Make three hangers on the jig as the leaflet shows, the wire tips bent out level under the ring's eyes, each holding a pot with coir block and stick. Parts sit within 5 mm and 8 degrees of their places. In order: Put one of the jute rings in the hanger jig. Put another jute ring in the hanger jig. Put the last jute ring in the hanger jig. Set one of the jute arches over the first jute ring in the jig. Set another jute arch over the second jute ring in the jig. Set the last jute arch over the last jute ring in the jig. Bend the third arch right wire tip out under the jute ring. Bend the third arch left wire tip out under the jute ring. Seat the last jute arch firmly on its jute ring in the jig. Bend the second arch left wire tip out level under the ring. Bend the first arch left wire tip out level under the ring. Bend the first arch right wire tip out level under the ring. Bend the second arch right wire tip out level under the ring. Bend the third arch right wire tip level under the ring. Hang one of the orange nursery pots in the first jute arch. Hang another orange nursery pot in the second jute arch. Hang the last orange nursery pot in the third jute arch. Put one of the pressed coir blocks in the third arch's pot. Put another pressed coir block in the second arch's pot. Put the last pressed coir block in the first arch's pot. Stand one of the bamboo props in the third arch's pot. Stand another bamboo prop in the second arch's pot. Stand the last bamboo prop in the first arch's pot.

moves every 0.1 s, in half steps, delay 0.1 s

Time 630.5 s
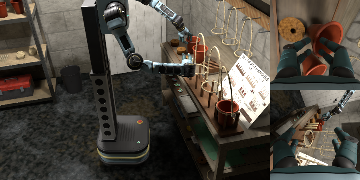C535 R560725629503538592520409537100t519442631i519558631m481558631r481442631e482691585 L589761778542588520579453539019t519518631i519483631m481482631r481518631e506667785

Lt500496500i500505500m500505500r500495500
Lt500496500i500505500m500505500r500495500
Lt500496500i500505500m500505500r500495500
Lt500496500i500505500m500505500r500494500
Lt499500500i500503500m500501500r500499500
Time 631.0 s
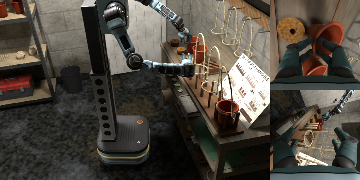C535 R560725629503538592520409537100t519442631i519558631m481558631r481442631e482691585 L589762778542588520579453539006t519512631i519490631m481490631r481511632e506668784

L497486499t500498499i500505498m500505498r500495498
L498464501t500496498i500508496m500509496r500491496
L498436501t500495498m500508496
L498412501i500506497
L497396499
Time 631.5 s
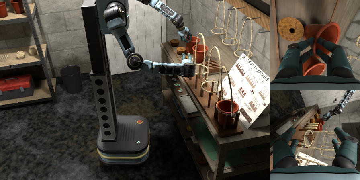C535 R560725629503538592520409537100t519442631i519558631m481558631r481442631e482691585 L589755778542588520579453539002t518511630i519492630m481491631r481509631e504664788

L496388498
L493386488
L489388477500502500500
L478396455501506502500
L467410431501508502500
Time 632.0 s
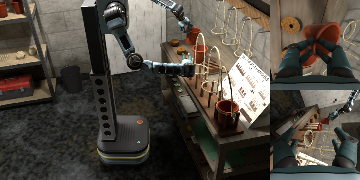C535 R560725629503538592520409537100t519442631i519558631m481558631r481442631e483691585 L588733776543588520579453539002t518511630i519492630m481491630r481509631e500655795

L456428410500510500500
L449448391500512500500
L444464382500512500500e514498492
L443474376500514500500e525504483
L442482374500514500500e531510477
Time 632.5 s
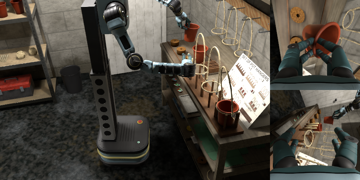C535 R560725629503538592520409537100t519442631i519558631m481558631r481442631e483691585 L579721756544588517582453532002t518511630i519492630m481492630r481509631e500653795

L441486372500514500500
L443488371498514501500
L443490371498514501500
L444494373500514500500
L444498373500514500500
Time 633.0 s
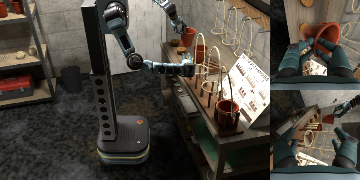C535 R560725629503538592520409537100t519442631i519558631m481558631r481442631e483691585 L568718730545588513585453524002t518511630i519492630m481492630r481509631e508657788

L446500372500514500500
L446502372500514500500
L448504373500514500500
L448508373498514501500i499505498m499506498r499492496
L450508379498514501500
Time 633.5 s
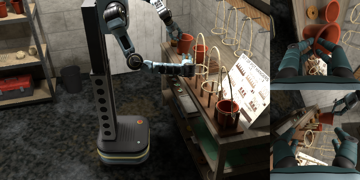C535 R560725629503538592520409537100t519442631i519558631m481558631r481442631e482691585 L557719704546588509587453516002t518511630i519492630m481492630r481509631e518665772

L453506388498514501500e534522408
L459506406499512498500
L468504426499510498500
L477502449
hold
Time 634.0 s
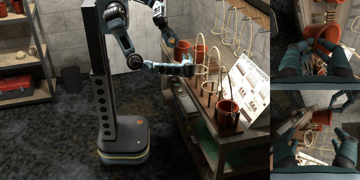C535 R560726628503538592520409537100t519442631i519558631m481558631r481442631e482691585 L549721684547588505588453509002t518511630i519492630m481491631r481508631e523669758

hold
hold
hold
L498498501
hold
B501498500
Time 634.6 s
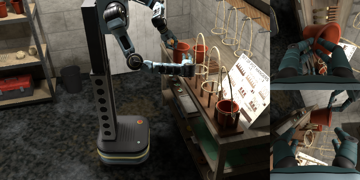C535 R560725628503538592520409537100t519442631i519558631m481558631r481442631e482691585 L548721680547588504588453508002t518511630i519492630m481491631r481508631e524669755

B502491500
B504481500
B506471500
B508463500
B510456501
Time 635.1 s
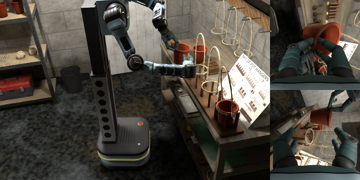C535 R561725620503538592520409537100t519442631i519558631m481558631r481442631e484691573 L549721672547588504588453508002t518511630i519492630m481491631r481508631e525669742

L498500497 B511450501
B512445500
Lt501496498i499504498m499506497r499493496 B513442500
B513441501
B513442501
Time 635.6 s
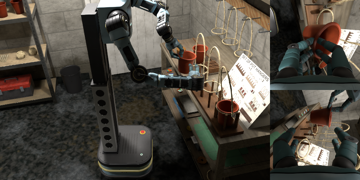C535 R565725593503538592520409537100t519442631i519558631m481558631r481442631e488691549 L554721645547588504588453508002t519511630i519492630m481491630r481508631e529669719

Li499505498m499506498r499492497 B512444500
B512447500
B510453501
B509460501
B507468500
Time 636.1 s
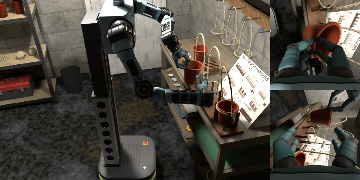C535 R571726560503538593520409537100t519442631i519558631m481558631r481442631e494691515 L559721612547588505588453508002t519510630i519492630m481491630r481508631e534669685

B505477500
B503486500
hold
hold
L519502509501500497500 B500500500
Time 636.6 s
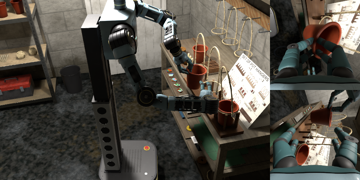C535 R572726551503538592520409537100t519442631i519558631m481558631r481442631e495691507 L560721603547588505588453508002t519510630i519492630m481491630r481508631e535669678

L542504512501500495500
L565506513502502492500
L580508518502502492500
L588510523502502492500
L590510526501500490500
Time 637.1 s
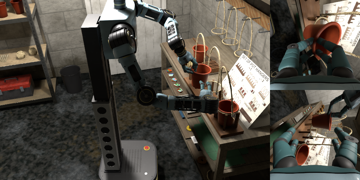C535 R572726551503538592520409537100t519442631i519558631m481558631r481442631e495691507 L569722605550587505586450507002t519510630i519492630m481491630r481508631e536668678

L585520526501500490500
L576534523501500490500
L553556515
L528576509501502495500
L510588506
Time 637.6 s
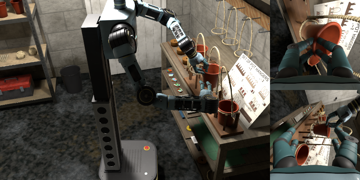C535 R572725551503538592520409537100t519442631i519558631m481558631r481442631e495691507 L586728609554584506584445507002t519510630i519492630m481491630r481508631e536667678

L499590503
L497582502
L497568502
L497554502
L497542502
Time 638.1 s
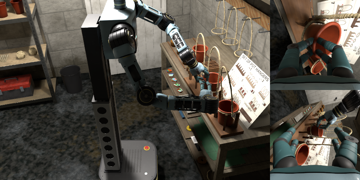C535 R572725551503538592520409537100t519442631i519558631m481558631r481442631e495691507 L588745610555583506583444506002t519510630i519492630m481491630r481508631e534674674

L497536502
L497532502
L497522502
hold
hold
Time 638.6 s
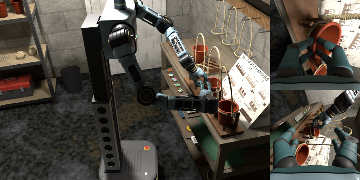C535 R572725551503538592520409537100t519442631i519558631m481558631r481442631e495691507 L588753610555583506583444506002t519510630i519492630m481491630r481508631e532677672

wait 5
L499498503
hold
hold
Lt500498500i500503499m500503499r500496498
Lt500499500i500499500m500499500r500499500
Lt500502500i500498500m500498500r500502500
Lt500504500i500496500m500496500r500504500
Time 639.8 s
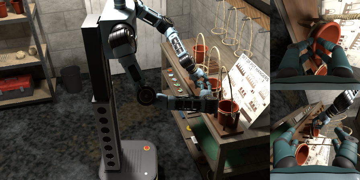C535 R572725551503538592520409537100t519442631i519558631m481558631r481442631e495691507 L588753610555583506583444506004t519511630i519491631m481490631r481509631e532677672

Lt500509500i500490500m500490500r500511500
Lt500509500i500489500m500489500r500511499
Lt500505500i500493500m500493500r500507499
L497500502m500494501r500503500
L492492502i500497501m500496501
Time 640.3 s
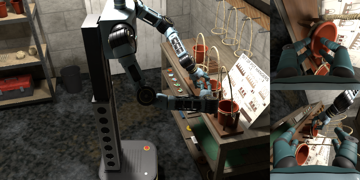C535 R572725551503538592520409537100t519442631i519558631m481558631r481442631e495691507 L588753610556583506583444506023t519520630i519481630m481482630r481520631e532677672

L482478501t500500501r500500501
L468462498i500499501m500497501
L456454496m500500501
L442450492i500501500m500501500
L431450489m500502500
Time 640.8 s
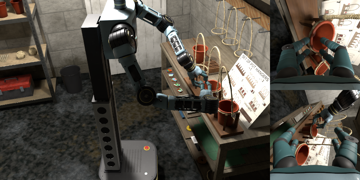C535 R572725551503538592520409537100t519442631i519558631m481558631r481442631e495691507 L583747609556583506583444506025t519521631i519479632m481478632r481520631e532676676

L431452489
L438460490
L454470492
hold
hold
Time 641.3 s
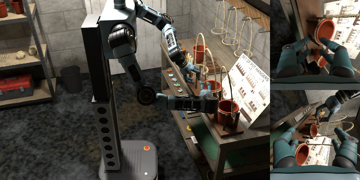C535 R572725551503538592520409537100t519442631i519558631m481558631r481442631e495691507 L572739607556583506583444506025t519521631i519480631m481480631r481520631e532675678

hold
hold
B500501500
B498508500
B495521501
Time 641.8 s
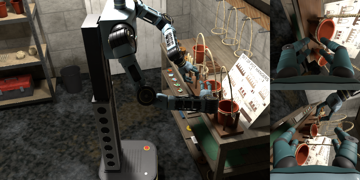C535 R572726551503538592520409537100t519442631i519558631m481558631r481442631e495691508 L570739607556583506583444506025t519521631i519480631m481480631r481520631e532675678

B492535502
L495498515 B489546503
B487553503
B487555503
B488553502
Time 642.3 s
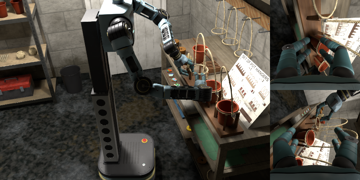C535 R568725580502538592519409537100t519442631i519558631m481558631r481442631e491691534 L565738636556583506583444507025t519521631i519480631m481480631r481520631e526675705

B489546502
B491536502
B495522502
B498508501
hold
